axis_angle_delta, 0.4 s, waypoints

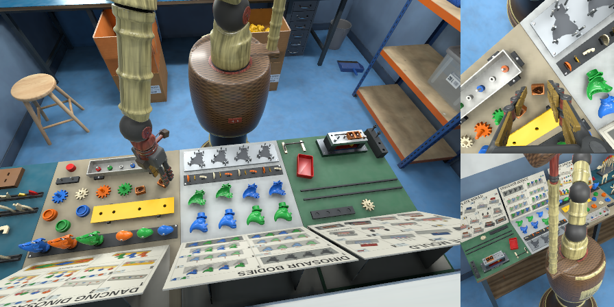R 439 -316 52, -1 1 -100, 57 82 1, 48. Base. Camera 877 -134 800, -56 10 -83, 14 99 2

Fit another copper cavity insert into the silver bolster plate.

position: 0.0 0.2 -2.2; rotation: -0.47 0.48 0.75 0.8
base: 0.0 0.0 0.0
